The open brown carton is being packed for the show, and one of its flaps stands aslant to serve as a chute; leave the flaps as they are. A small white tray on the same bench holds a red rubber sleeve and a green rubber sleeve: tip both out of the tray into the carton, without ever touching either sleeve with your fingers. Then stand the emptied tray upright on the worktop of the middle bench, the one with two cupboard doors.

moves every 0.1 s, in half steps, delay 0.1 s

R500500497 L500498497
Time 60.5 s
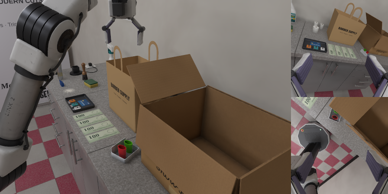C526 R483545438500600500597500475096e447524376 L306586511596511525527464411096e222549432

R500494497 L500492497
R500480497e499482506 L500478497e504480502
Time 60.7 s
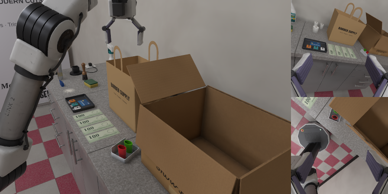C526 R483545437500600500597500475096e447524376 L306586511596511525527464411096e222549432

R498462497e501464504 L498462497e502462503
R499452496e501454504 L499452496e502452503
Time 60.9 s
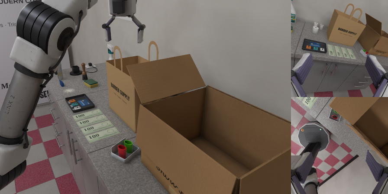C526 R483542438500600500597500475096e447523376 L306583511596511525527464411096e222548432

R499452496e500458507 L499452496e505454504
R500460497e501460504 L500458497e503456505
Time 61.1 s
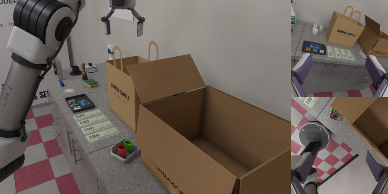C526 R483537437500600500597500475096e447518376 L306578511596511525527464411096e222543431

R500474500e501468502 L499474498e503468508
L499490498
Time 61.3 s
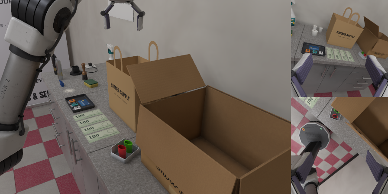C526 R483533437500600500597500475096e447514376 L306574511596511525527464411096e222538431

hold
R499498496 L500498497
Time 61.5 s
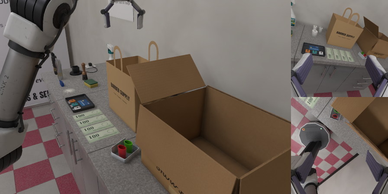C526 R483533438500600500597500475096e447512376 L306574511596511525527464411096e221537432

hold
hold
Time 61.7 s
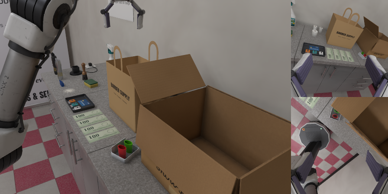C526 R483532438500600500597500475096e447512376 L306574511596511525527464411096e222537432

R501508504499502496500
R500522517497502492500
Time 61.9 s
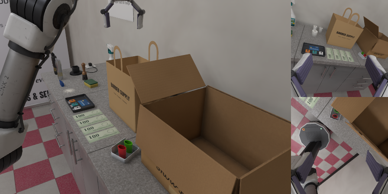C526 R483533437500600500597500475096e447512376 L306574511596511525527464411096e222537432

R491540536496504488500
R481554553496508483500
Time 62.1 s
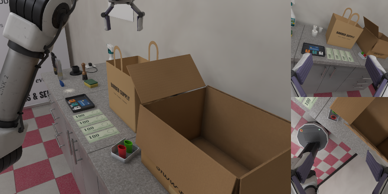C526 R483536440504600498597496474096e447512377 L306573511596511525527464411096e222537432

R468564562498508480500
R453566565499508478500
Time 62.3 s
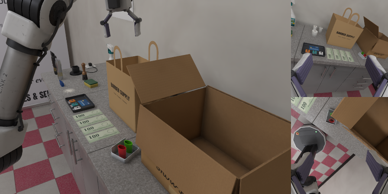C526 R481542447510599496595489471096e444511379 L306574511596511525527464411096e222537432

R442568563502508482500
R438570561504506485500
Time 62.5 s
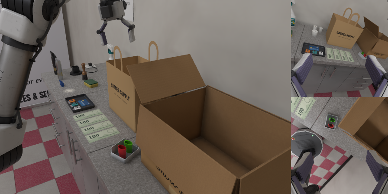C526 R475550454518598495593481469096e439510383 L306574511596511525527464411096e222537432

R436574555507506485500
R439578548508506487500
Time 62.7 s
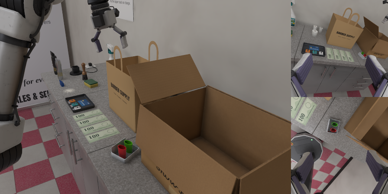C526 R469557460524597495591476467096e434508387 L306574511596511525527464411096e222537432

R441586537510506490500
R445592527513506491500
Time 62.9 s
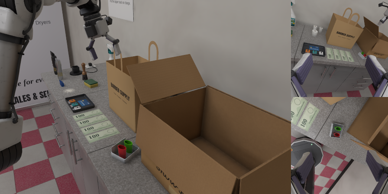C526 R462566466529596497589472464096e427508390 L306574511596511525527464411096e222537432

R455600512516506491500
R467604499518506494500
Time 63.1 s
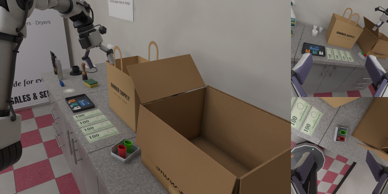C526 R457576468533595500587470460096e421507393 L306574511596511525527464411096e221537432

R486608483519506499500
R501608470520506501500
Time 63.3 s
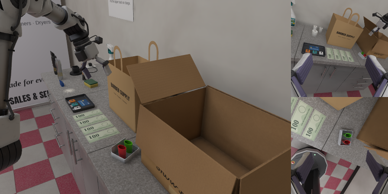C526 R453587468535594505585470457096e418507394 L306574511596511525527464411096e221537432

R517606458521506502500
R526602450521506502500
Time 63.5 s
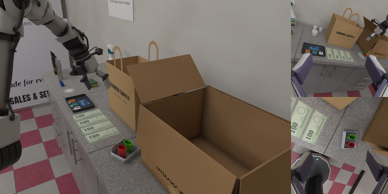C526 R454599465535593510584473453096e419507393 L306574511596511525527464411096e222537432

R533596447522506504500
R538592443522506507500
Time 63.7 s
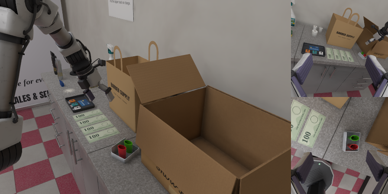C526 R457610460535592516583478449096e427508392 L306574511596511525527464411096e222537432

R543592443522506507500
R547588442522506507500
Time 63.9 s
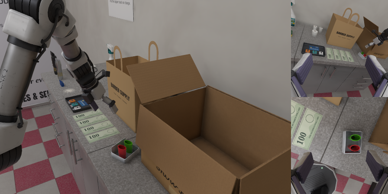C526 R461619454533592523583484446096e441511388 L306574511596511525527464411096e221537432

R546578450523508508500
R543570457523508508500
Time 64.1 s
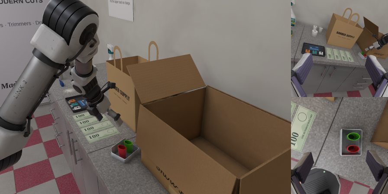C526 R466629448530591530582491443096e460520381 L306574511596511525527464411096e221537432

R541564464518506504500
R537562469
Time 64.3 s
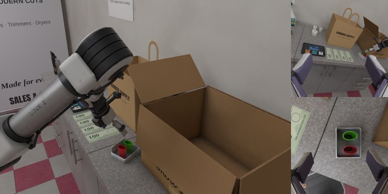C526 R470636445528589536581499441096e478536370 L306574511596511525527464411096e221537432

R529552479502504499500
R519538489
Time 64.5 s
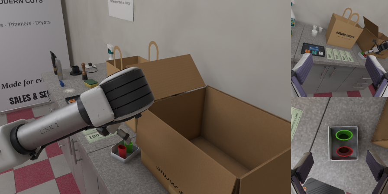C526 R474642442527588538581501441096e490554361 L307573511596511525527464411096e221537432

R509522496500502497500
hold
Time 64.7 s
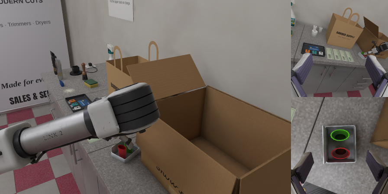C526 R476646442528588538580501440096e493562359 L307574511596511525527464411096e222537432

R501500494
hold
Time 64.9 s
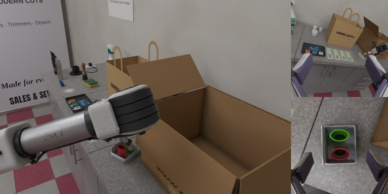C526 R476647442529588538580500440096e494563359 L306574511596511525527464411096e222537432

hold
R502510499
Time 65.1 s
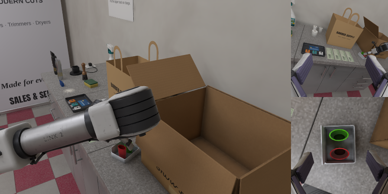C526 R476647441529588538580500440096e494564359 L306573511596511525527464411096e222537432

R503522500
R505538504
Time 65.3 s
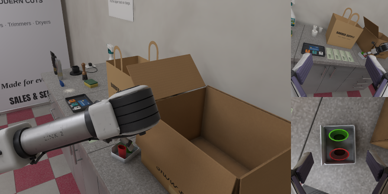C526 R476648442529588538580500440096e494563359 L306573511596511525527464411096e222537432

R506548505
R505546504
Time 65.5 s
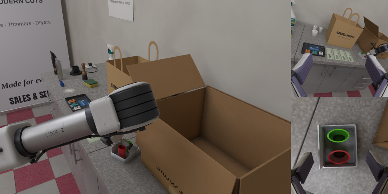C526 R477653442529588538580500440096e494563363 L306573511596511525527464411096e222537432

R503538500
R502526499
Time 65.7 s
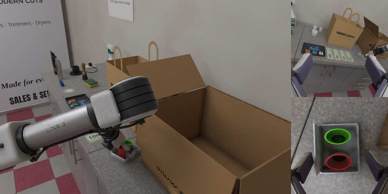C526 R478658443529588538580500440096e493562368 L306574511596511525527464411096e222537432

R500516497
R499506498
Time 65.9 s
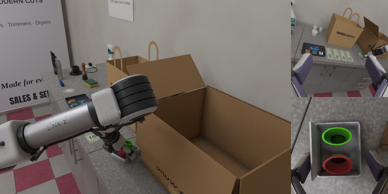C526 R478661443529588538580500440096e493562371 L306574511596511525527464411096e222537432

R499502498
hold
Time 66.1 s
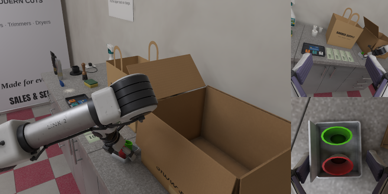C526 R478661443529588538580500440096e493562372 L306573511596511525527464411096e222537432

R500498497498500501469
hold
